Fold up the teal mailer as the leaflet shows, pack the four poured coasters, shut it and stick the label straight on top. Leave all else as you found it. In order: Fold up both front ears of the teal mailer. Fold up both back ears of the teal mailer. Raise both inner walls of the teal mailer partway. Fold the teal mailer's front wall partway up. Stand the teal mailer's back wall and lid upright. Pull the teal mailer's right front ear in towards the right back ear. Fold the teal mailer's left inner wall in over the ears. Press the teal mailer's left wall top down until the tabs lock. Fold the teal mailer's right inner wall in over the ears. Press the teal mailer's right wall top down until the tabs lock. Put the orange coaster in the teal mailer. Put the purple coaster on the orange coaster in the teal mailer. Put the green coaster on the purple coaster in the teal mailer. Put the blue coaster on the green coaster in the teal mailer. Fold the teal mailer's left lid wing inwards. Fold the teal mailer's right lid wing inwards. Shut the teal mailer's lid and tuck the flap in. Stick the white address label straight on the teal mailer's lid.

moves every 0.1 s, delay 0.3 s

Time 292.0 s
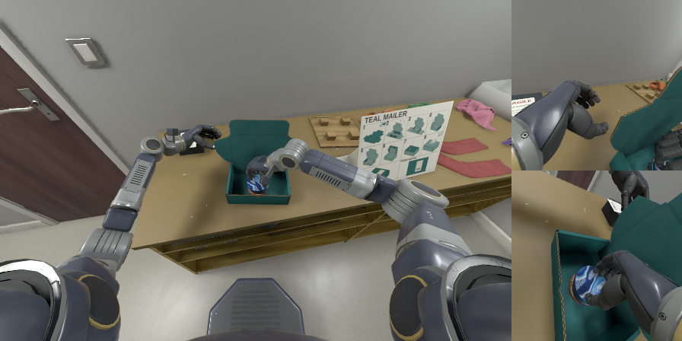C551 R501638349500600500421500561045t515516624i521576625m504577625r488578622l473580609e592591299 L460617385583554512498524403045t515483625i521423625m504423625r488423622l472420609e407612278 E499551

hold
Rt498502500
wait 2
Ri500505500 L499500501
hold
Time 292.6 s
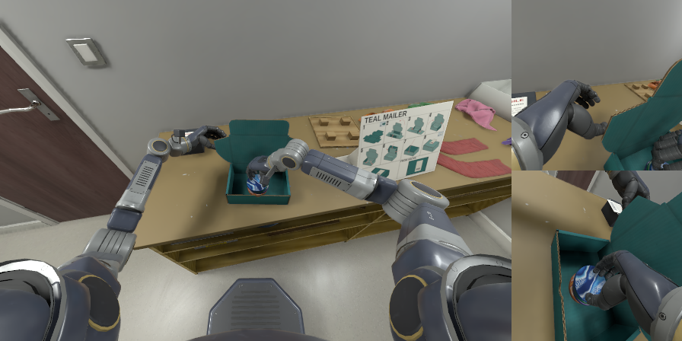C551 R501638350499600500421499561045t515517624i521576626m504577625r488578622l473580609e592591299 L463618385583555512499524403045t515483625i521423625m504423625r488423622l472420609e408613278 E499551

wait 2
L499500491
L499500482
L499500482498502499500
L500500487496505500500t500501500
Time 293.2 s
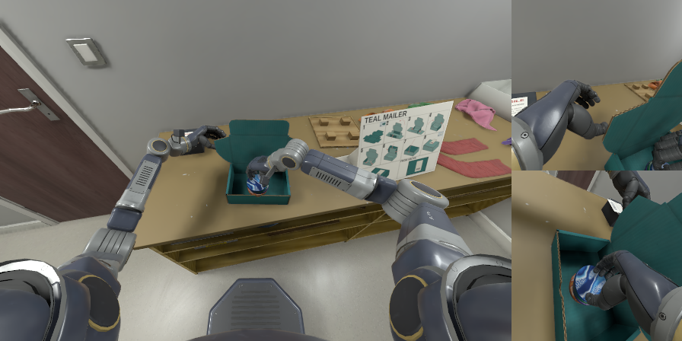C551 R501638349500600500421500561045t515517624i521577625m504577625r488578622l473580609e592591299 L463618385583555512499524403045t515483625i521423625m504423625r488423622l472420609e408613279 E499551

R501510499 L502501489495507500500
L503501488495507500500
L506501487494507501500t500502500e493493503
L508501487494507501500
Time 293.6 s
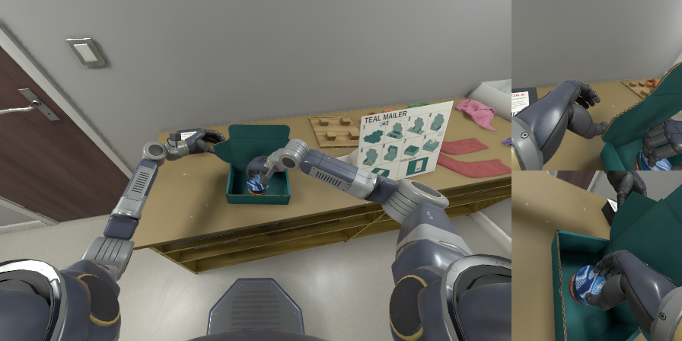C551 R501638350500600500421500561045t515517624i521577625m504577625r488578622l473580609e592591299 L463618378583555508495522403044t515482625i521423625m504423625r488423622l472420609e408615274 E499551

Rm499500501 L511501488494508501500t501503500
L516501488494509501500t503505500
L519501490493508502500t504506500
Rm500501501 L521501492493508502500t506507500
